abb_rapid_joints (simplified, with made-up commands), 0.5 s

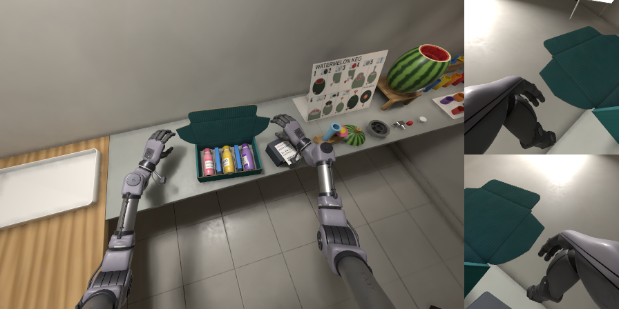R joints 24 15 71 100 -42 -84, 682 -211 892, 66 49 -58, 46 35 82, 60, tips 15 9 125, 24 84 125, 5 84 125, -14 85 122, -36 85 110. L joints 3 21 97 89 -20 -66, 608 274 891, 76 -29 -58, -54 20 -82, 60, tips 15 -9 124, 24 -84 125, 5 -85 125, -14 -84 122, -36 -85 110. Torso joints 451. Base. Camera 222 -1 1543, 44 0 -90, -1 -100 0
T_ROB_R: MoveAbsJ [23.5,15.4,71.4,100.5,-41.5,-83.6], v10, fine, tool0;
T_ROB_R: g_MoveTo 60.0;
T_ROB_R: Set_thumb [15.1,9.3,124.6];
T_ROB_R: Set_index [23.9,84.3,125.3];
T_ROB_R: Set_middle [5.0,84.3,125.3];
T_ROB_R: Set_ring [-14.2,84.9,121.8];
T_ROB_R: Set_little [-36.0,84.8,109.6];
T_ROB_L: MoveAbsJ [3.2,20.7,96.7,88.6,-19.7,-65.9], v10, fine, tool0;
T_ROB_L: g_MoveTo 59.8;
T_ROB_L: Set_thumb [14.6,-9.4,124.2];
T_ROB_L: Set_index [23.8,-83.8,125.3];
T_ROB_L: Set_middle [5.0,-84.6,125.3];
T_ROB_L: Set_ring [-14.1,-84.2,122.0];
T_ROB_L: Set_little [-36.0,-85.0,109.7];
Set_torso [450.9];
Set_base [0.0,0.0,0.0];

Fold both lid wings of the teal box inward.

T_ROB_R: MoveAbsJ [24.2,14.6,70.3,100.5,-41.4,-84.5], v20, fine, tool0;
T_ROB_R: g_MoveTo 60.2;
T_ROB_R: Set_thumb [15.4,9.7,124.5];
T_ROB_R: Set_index [24.0,84.7,125.6];
T_ROB_R: Set_middle [5.0,85.0,125.3];
T_ROB_R: Set_ring [-14.4,84.7,121.8];
T_ROB_R: Set_little [-35.7,84.7,109.6];
T_ROB_L: MoveAbsJ [4.6,18.9,95.4,87.4,-19.4,-66.3], v30, fine, tool0;
T_ROB_L: g_MoveTo 59.4;
T_ROB_L: Set_thumb [14.8,-9.8,124.1];
T_ROB_L: Set_index [23.8,-83.9,125.3];
T_ROB_L: Set_middle [5.0,-84.9,125.4];
T_ROB_L: Set_ring [-14.1,-84.3,122.0];
T_ROB_L: Set_little [-36.0,-84.9,109.7];
